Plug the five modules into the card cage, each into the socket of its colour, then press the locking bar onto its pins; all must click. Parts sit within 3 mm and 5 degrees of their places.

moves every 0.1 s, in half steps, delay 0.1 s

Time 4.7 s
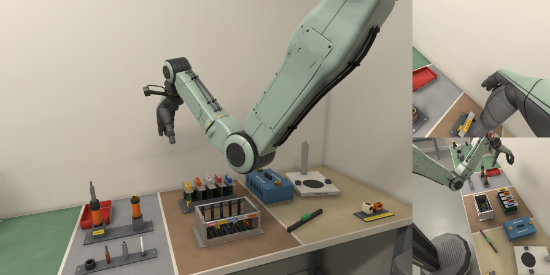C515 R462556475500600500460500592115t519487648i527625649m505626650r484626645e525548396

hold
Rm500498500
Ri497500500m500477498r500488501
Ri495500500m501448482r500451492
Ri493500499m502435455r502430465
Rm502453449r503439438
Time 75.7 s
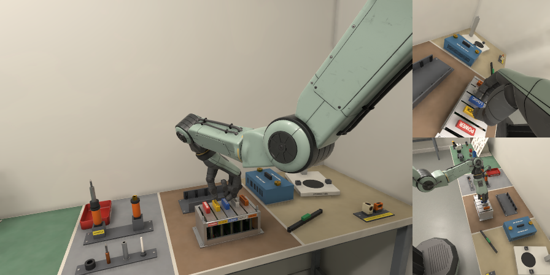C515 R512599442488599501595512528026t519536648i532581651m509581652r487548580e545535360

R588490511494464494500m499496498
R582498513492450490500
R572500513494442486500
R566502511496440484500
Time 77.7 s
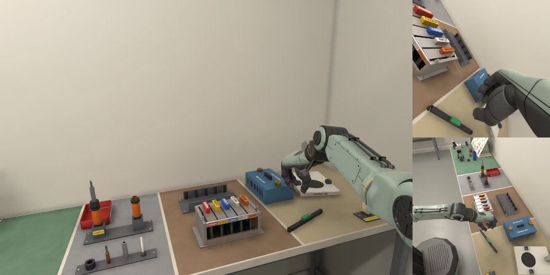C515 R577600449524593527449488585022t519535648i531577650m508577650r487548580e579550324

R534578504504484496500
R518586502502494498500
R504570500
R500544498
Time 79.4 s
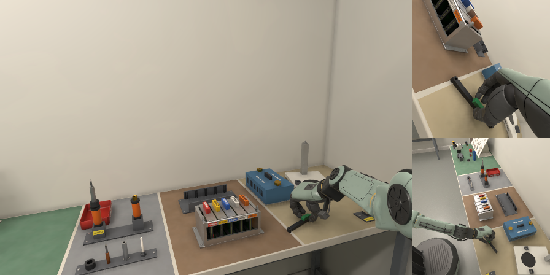C515 R584629450522592533439487578017t519537648i531573650m508574650r487548580e581550330

Rt500504500i500494500m500494500
R500500500t500501501i500494500m500494500
Rt501504499i499496499m500497499
Rt502517495i498492497m500494496r500501497
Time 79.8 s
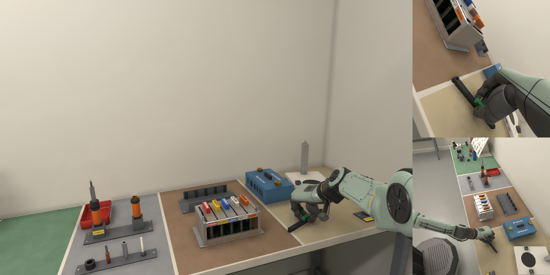C515 R584630450522592533439487578011t519539649i531569651m508569651r487548580e581550331

Rt503528489i497488494m499489493r500500496
Ri497487494
Rt502520493i498490496m499491496r500500497
R500498500r500500497
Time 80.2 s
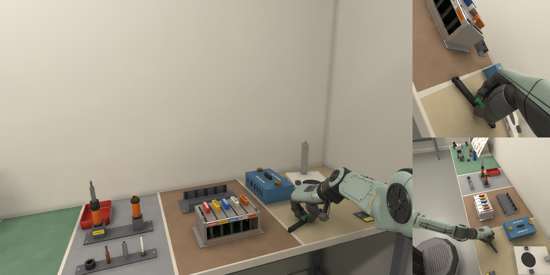C515 R584630450522592533439487578008t519541648i531568650m508568649r487548576e581550331

R500488500r500500497
R500472500r500501497
R500452500r500501497
R500436500
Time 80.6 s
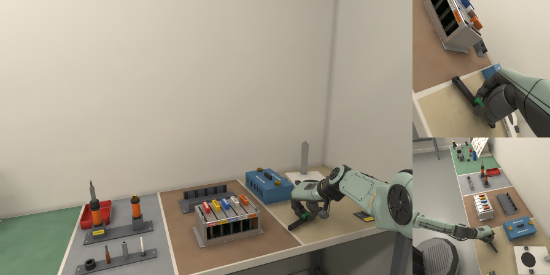C515 R584626450522592533439487578009t519541648i531568650m508569650r487549572e580550328

R496418500500502500500t502521493i498489496r500501497
R488406498500506500500t503524491i498487495m500489495
R466412492498510500500t503527490i497486495m499488494r500501498
R444424485498512500500t503528488i497485494m499487493r500502498
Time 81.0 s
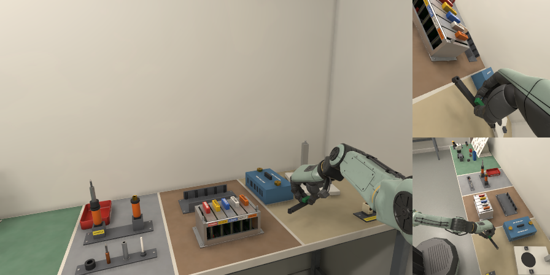C515 R582607449523592532441487580008t519541648i531568650m508569650r487550569e579551323

R422448479500514500500i497486494
R408472475500516500500
R404488473500516500500
R404496475500516502500
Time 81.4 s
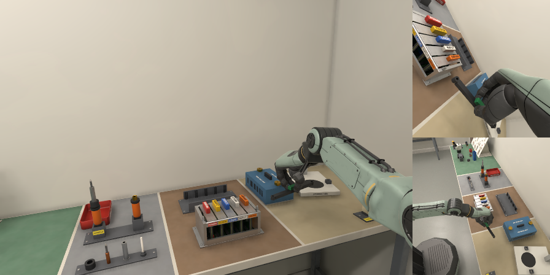C515 R567597445527592529449488585008t519541648i531568650m508568649r487552567e578551319

R404500475500516502500
R404500475500516502500
R402500473500514502500
R402500473500512500500
